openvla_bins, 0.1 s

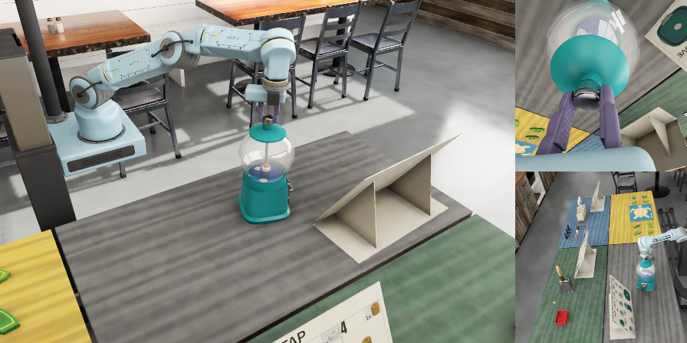R 44 -146 1165, -3 81 58, 99 11 -10, 29. Base. Camera 879, 3 -81 -58

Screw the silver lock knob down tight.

127 129 126 127 159 150 3 128 128 128
